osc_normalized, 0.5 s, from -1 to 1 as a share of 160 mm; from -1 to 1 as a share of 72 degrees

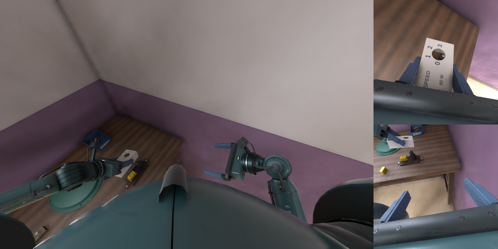R 327 -125 185, 44 71 -55, 87 -49 6, 110. L 382 258 107, 58 -32 -75, -32 -94 15, 57. Base. Camera 108 -6 640, 66 -5 -75, -7 -100 0

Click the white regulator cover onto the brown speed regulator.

[0.000, 0.000, 0.000, 0.000, 0.000, 0.000, -1.00, -0.075, -0.172, -0.153, 0.026, -0.188, -0.116, 0.14, 0.000, 0.000, 0.000]
